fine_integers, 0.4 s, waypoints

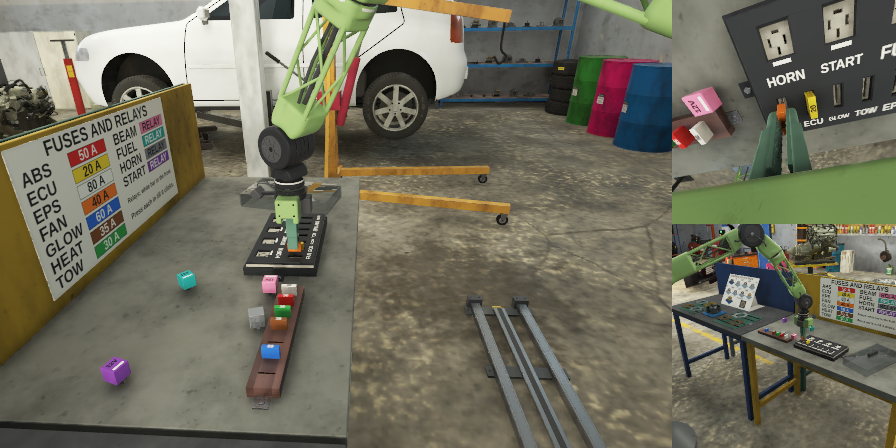R 962 -143 52, 0 0 -100, 39 -92 0, 8. Base. Camera 484 572 510, 42 -81 -42, -89 -45 -2
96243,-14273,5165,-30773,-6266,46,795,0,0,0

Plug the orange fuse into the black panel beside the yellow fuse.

96309,-14229,4942,-30772,-6263,11,5,7,-19,3
